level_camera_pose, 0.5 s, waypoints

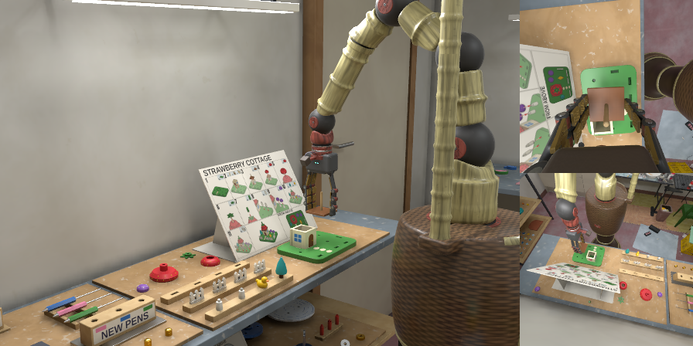R 190 511 1804, 1 100 1, 75 0 -66, 71. Base. Camera 645, 0 21 98, 100 1 0
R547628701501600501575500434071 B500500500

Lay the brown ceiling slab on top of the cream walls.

R532632690500600500577500437065
